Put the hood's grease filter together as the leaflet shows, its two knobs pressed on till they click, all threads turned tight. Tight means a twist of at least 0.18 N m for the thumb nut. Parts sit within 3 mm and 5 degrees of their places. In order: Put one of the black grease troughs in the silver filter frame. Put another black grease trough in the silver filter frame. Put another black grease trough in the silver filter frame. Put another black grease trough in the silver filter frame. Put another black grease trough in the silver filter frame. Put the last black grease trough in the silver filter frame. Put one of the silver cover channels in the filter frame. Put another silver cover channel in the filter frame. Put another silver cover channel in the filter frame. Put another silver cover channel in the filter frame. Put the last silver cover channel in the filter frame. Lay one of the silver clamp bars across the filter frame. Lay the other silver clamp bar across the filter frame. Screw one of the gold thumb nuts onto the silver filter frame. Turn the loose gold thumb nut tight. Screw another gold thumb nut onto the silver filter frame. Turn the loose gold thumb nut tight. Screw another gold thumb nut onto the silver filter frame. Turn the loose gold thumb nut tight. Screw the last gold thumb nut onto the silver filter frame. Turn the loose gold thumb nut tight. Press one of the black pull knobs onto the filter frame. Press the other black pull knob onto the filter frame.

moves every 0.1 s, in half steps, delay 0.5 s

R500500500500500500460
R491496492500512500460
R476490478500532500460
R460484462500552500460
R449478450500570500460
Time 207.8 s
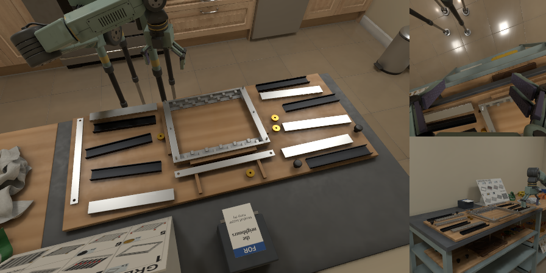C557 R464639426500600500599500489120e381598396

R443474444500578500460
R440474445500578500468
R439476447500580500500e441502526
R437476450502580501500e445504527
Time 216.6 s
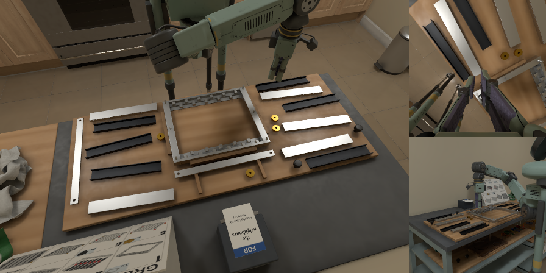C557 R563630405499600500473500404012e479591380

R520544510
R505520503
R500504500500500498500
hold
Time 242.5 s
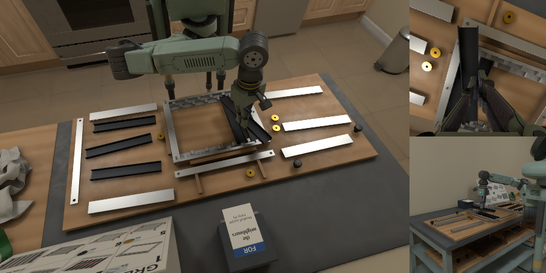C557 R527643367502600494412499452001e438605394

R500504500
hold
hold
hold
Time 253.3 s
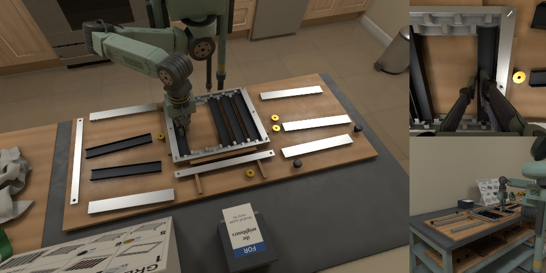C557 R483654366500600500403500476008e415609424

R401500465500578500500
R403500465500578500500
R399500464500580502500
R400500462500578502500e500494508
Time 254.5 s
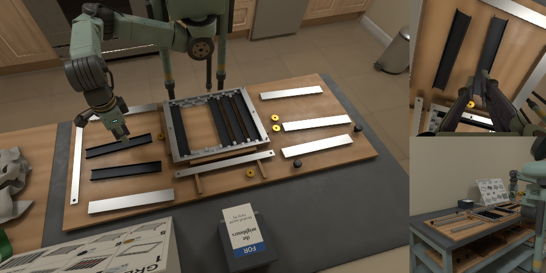C557 R434644348501600500456500590012e414602434

R502516500
R502532500
R502544498
R502548498
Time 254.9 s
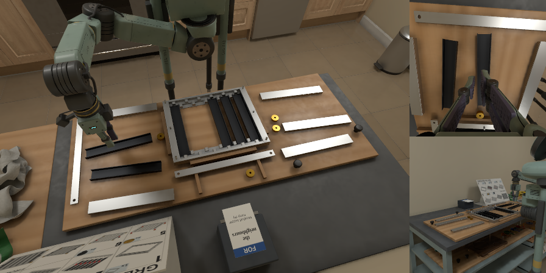C557 R428644346500600500471500596012e414602434

R502542500
R500530500
R500514500
R500504500
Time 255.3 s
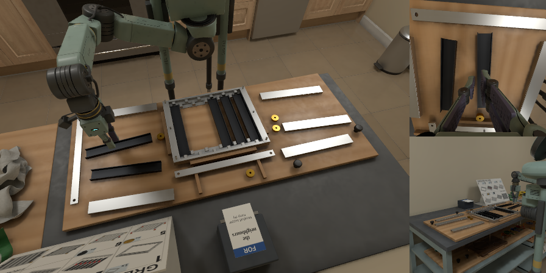C557 R428648346500600500470500595012e413604434

hold
R500500500500500500488
hold
hold
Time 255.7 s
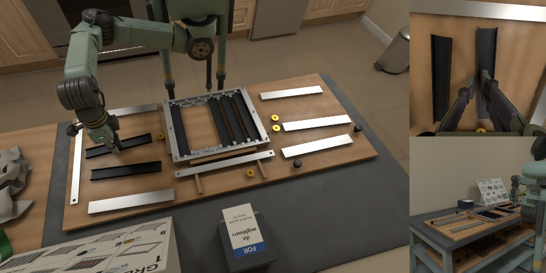C557 R429656346500600500470500595012e412607434

hold
hold
hold
hold
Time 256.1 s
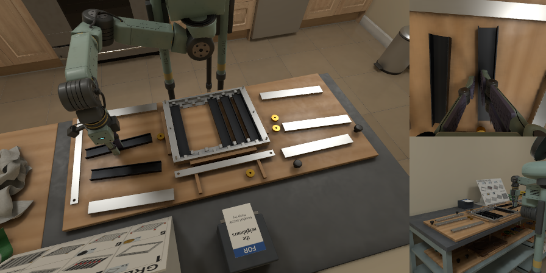C557 R429656346500600500470500595005e412607434

hold
hold
hold
R500474500
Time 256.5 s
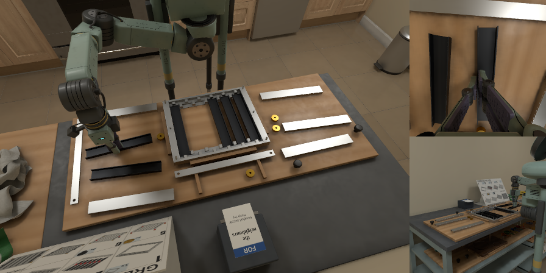C557 R429656346500600500470500595001e412607434

R503448503500498500500
R525438509500484500500
R548444516500468500500
R563466522500458502500
R573488524498454502500
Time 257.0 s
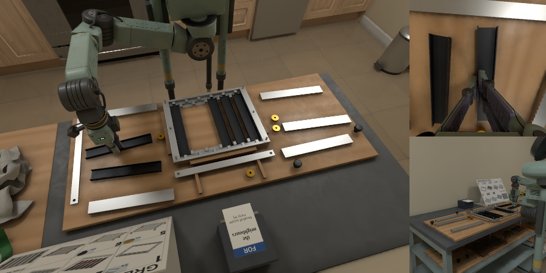C557 R429654346500600500470500596001e412606434

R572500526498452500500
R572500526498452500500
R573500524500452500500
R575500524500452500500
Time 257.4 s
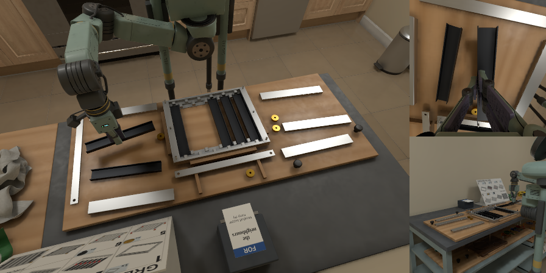C557 R437643349499600499452500588001e414601435

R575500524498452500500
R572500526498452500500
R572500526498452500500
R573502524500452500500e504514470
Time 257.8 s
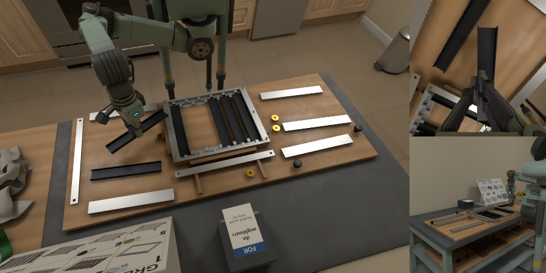C557 R453643355499600497424501565001e414602435

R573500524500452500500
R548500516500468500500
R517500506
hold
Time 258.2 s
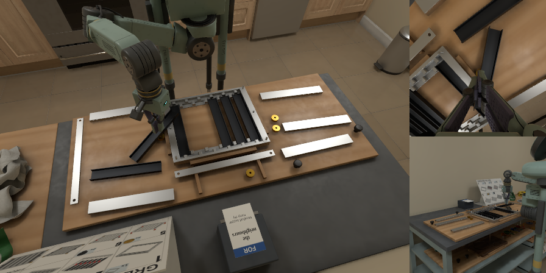C557 R469643360499600495406501534000e414603432

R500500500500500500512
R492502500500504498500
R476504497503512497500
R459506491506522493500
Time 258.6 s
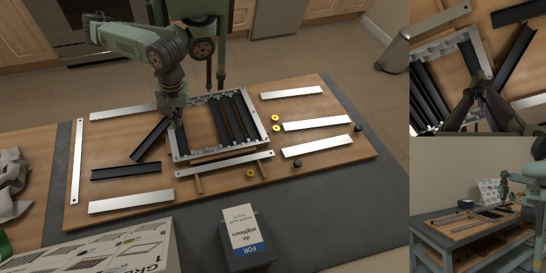C557 R479643364500600495401500511000e415605427

R447508489508528491500
R441510489508530491500
R439510489508532491500
R441510489508532491500
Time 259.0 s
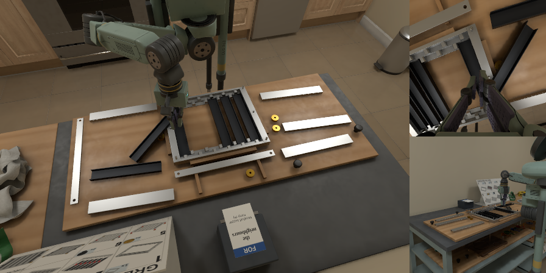C557 R477644363501600496401502515012e415606428

R441510489508532491500
R447512491506528493500
R457516493505524495500
R477520495503514497500
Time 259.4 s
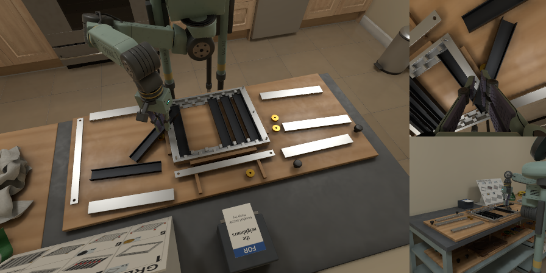C557 R465646361507600501407507537012e412608433

R490522498
R500520500500502500500
R504520501
R502516500
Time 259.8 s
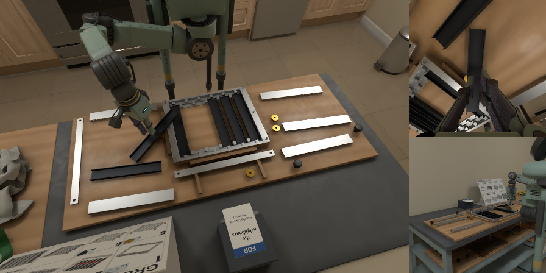C557 R454648359514599504417509555012e410611437

hold
R500500500
R500500500500500500488
R500500500
